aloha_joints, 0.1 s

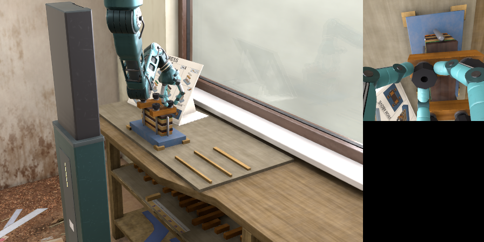R joints -49 22 95 -42 -107 -112, 408 269 195, 0 0 -100, -82 58 0, 35, tips 0 -25 151, 23 13 151, -22 13 152. Torso joints 788. Base. Camera -607 -1534 926, 48 80 -37, 86 -51 0
[-0.854, 0.385, 1.652, -0.730, -1.860, -1.951, 0.23, 0.000, -0.025, 0.151, 0.023, 0.013, 0.151, -0.022, 0.013, 0.152, 0.788, 0.000, 0.000, 0.000]

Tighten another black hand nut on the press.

[-0.842, 0.335, 1.734, -0.653, -1.732, -2.159, 0.34, 0.000, -0.033, 0.152, 0.028, 0.016, 0.152, -0.029, 0.017, 0.152, 0.788, 0.000, 0.000, 0.000]
